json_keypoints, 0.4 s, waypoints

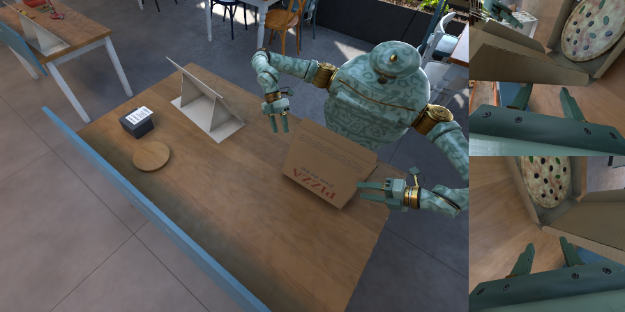R 542 -225 193, 29 58 -76, 6 78 62, 50. L 617 145 208, 10 -83 -54, -16 53 -84, 53. Base. Camera 1191 51 924, -47 -37 -80, -63 78 0
{"right": {"points": [507.2, -294.6, 284.8, 540.1, -252.7, 171.7, 544.5, -197.6, 215.2]}, "left": {"points": [604.9, 244.8, 272.7, 610.9, 163.9, 176.9, 622.6, 125.5, 238.1]}, "base": [0.0, 0.0, 0.000]}

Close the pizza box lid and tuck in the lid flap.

{"right": {"points": [566.3, -308.1, 280.9, 559.8, -227.8, 184.4, 579.4, -188.6, 244.5]}, "left": {"points": [565.0, 250.4, 274.8, 556.3, 166.7, 180.8, 577.1, 128.6, 244.6]}, "base": [0.2, 0.0, 0.000]}
